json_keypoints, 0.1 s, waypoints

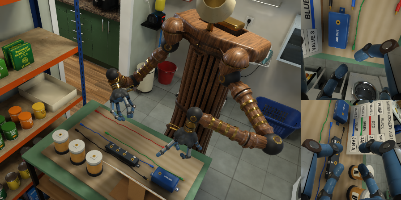R 596 -85 277, 25 79 -56, 97 -22 12, 56, tips 0 -37 179, 38 0 179, 0 38 179, -38 0 179. L 509 290 229, 14 -1 -99, -39 -92 -5, 27, tips 0 23 162, 139 0 164, 0 -23 163, -139 0 164. Base. Camera 1339 731 1364, -58 -50 -65, -71 69 11
{"right": {"points": [566.1, -179.9, 344.3, 559.0, -77.0, 272.2, 632.6, -93.5, 281.5], "thumb": [0.0, -37.5, 178.8], "index": [37.6, 0.0, 178.7], "middle": [0.0, 38.1, 178.7], "ring": [-37.6, 0.0, 179.0]}, "left": {"points": [492.3, 290.9, 347.6, 499.5, 268.5, 227.6, 518.0, 311.6, 229.8], "thumb": [0.0, 23.4, 162.5], "index": [138.6, 0.0, 163.9], "middle": [0.0, -23.2, 162.8], "ring": [-138.6, 0.0, 164.0]}, "base": [0.0, 0.0, 0.000]}

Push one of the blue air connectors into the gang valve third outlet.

{"right": {"points": [566.3, -172.8, 356.4, 551.8, -70.3, 284.7, 625.4, -75.5, 302.8], "thumb": [0.0, -37.6, 178.8], "index": [37.8, 0.0, 178.7], "middle": [0.0, 38.2, 178.6], "ring": [-37.7, 0.0, 179.0]}, "left": {"points": [511.2, 262.0, 325.6, 509.6, 241.9, 205.0, 537.7, 280.3, 207.6], "thumb": [0.0, 23.5, 162.6], "index": [147.6, 0.0, 156.2], "middle": [0.0, -23.3, 163.0], "ring": [-147.5, 0.0, 156.3]}, "base": [0.3, 0.6, 0.000]}
